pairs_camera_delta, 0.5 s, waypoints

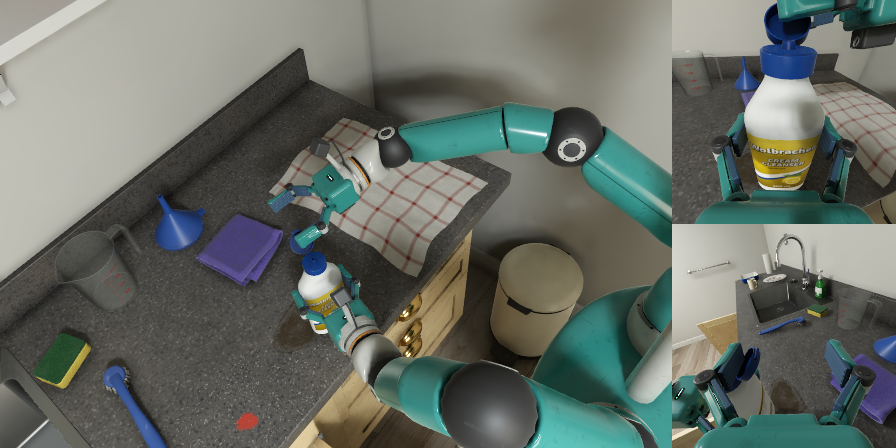R -89 2 957, -81 58 -9, -48 -56 68, 96. L -30 107 995, -49 -55 68, 85 -48 23, 78. Camera 999, -12 -60 -79

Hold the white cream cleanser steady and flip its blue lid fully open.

R: position x=-6 y=-7 z=+6 rotation rx=+0.0 ry=+0.0 rz=+0.2 | L: position x=+0 y=-1 z=-1 rotation rx=+0.1 ry=-0.1 rz=+0.1 grip=-11
